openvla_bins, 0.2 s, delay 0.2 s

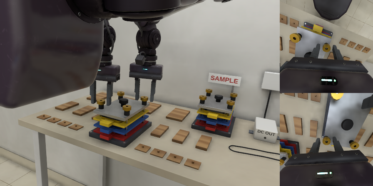R 17 16 798, -6 96 27, -98 -11 18, 43. L -128 25 734, -6 96 27, -98 -11 18, 43. Base. Camera 354, 6 -96 -28

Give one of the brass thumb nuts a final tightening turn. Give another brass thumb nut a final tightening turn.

128 125 127 132 74 112 99 128 125 127 131 75 112 99 128 128 128
